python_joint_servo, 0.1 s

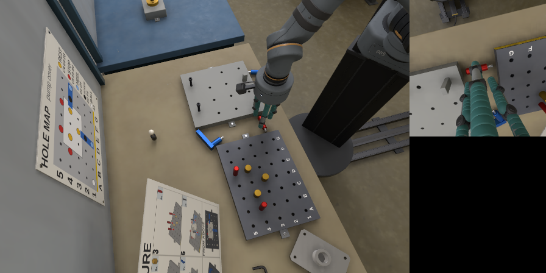R joints -4 45 40 116 -6 28 137, 475 -209 905, 1 0 -100, 9 100 0, 41. Torso joints 824. Base. Camera 923 -52 1606, -34 -33 -88, -64 77 -4
arm.servo_j([-0.075, 0.785, 0.701, 2.020, -0.111, 0.485, 2.390])
arm.gripper.move(0.041)
torso.move(0.824)
base.move(0.000, 0.000, 0.000)

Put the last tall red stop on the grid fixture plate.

arm.servo_j([-0.082, 0.787, 0.758, 2.007, -0.122, 0.442, 2.413])
